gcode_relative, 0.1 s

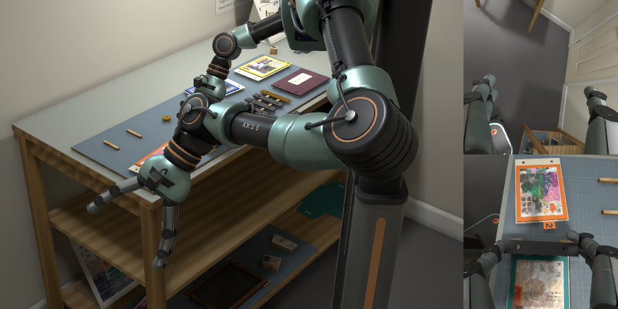R 322 -332 63, 34 43 -84, 83 -56 5, 97, tips 0 -61 145, 12 45 147, -12 62 146. L 379 409 282, 55 31 -77, 80 -44 40, 126, tips 0 75 145, 12 -74 147, -12 -74 147. Base. Camera 186 1311 1008, 2 -85 -53, -100 -3 1

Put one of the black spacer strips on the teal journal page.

T1 G91 G1 X0.1 Y0.1 Z-1.5 A0.0 B0.0 C0.0 S82.0
